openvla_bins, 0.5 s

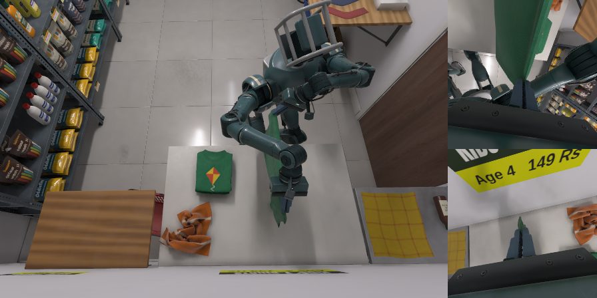R 207 201 807, 2 86 51, -100 1 1, 4. L 212 -149 963, -53 34 78, -85 -20 -49, 3. Base. Camera 1182, -2 -40 -92

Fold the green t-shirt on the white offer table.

109 128 125 128 128 128 0 109 128 125 127 117 132 0 128 128 128
